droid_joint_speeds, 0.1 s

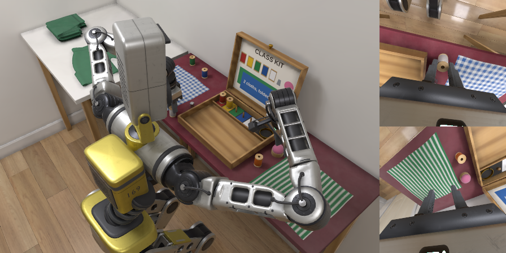R joints 137 65 -107 120 -72 100 -106, 363 -282 162, 19 -7 -98, 36 93 0, 40. L joints 134 60 -122 138 -75 78 -113, 308 209 43, 8 -1 -100, 7 100 0, 26. Torso joints 237. Base. Camera -286 -614 934, 45 55 -70, 75 -66 -3

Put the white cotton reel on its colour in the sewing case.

[0.00, 0.01, 0.00, 0.01, 0.00, 0.00, 0.00, 0.64, 0.24, -0.03, 0.28, -0.13, 0.45, 0.28, -0.09, 0.79, 0.001, 0.000, 0.000, 0.00]
